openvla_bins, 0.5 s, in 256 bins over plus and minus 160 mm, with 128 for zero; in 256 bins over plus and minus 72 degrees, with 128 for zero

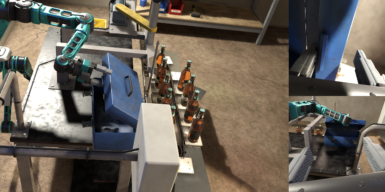R -853 -257 1322, 97 7 24, 18 43 -88, 94. L -171 -80 1464, 92 29 24, 38 -73 -57, 67. Camera 1177, 14 -76 -64

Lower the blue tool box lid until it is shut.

128 128 128 128 128 128 255 97 168 158 125 110 148 219
